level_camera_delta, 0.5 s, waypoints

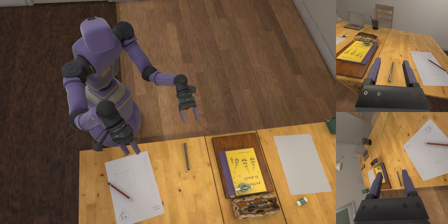R -75 828 243, 47 64 -60, -75 66 11, 44. L 161 927 423, 24 18 -95, -97 0 -25, 50. Camera 1140, 6 90 44, 100 -7 0

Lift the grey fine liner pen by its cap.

R501619499500500501500 L500619500501500501500
